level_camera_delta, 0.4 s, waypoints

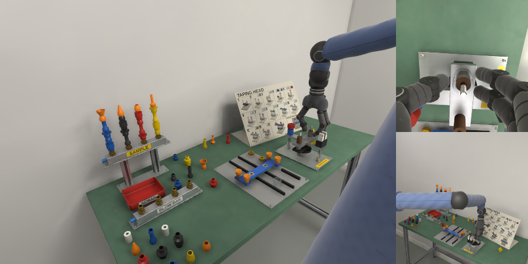R 505 518 1001, 0 100 0, 59 0 -81, 37, tips 0 -30 176, 15 29 178, -15 29 178. Base. Camera 1495, -3 44 90, 100 7 0

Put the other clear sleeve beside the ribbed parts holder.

R501500500500500500490t500506500i500494500m500494500 B500500500
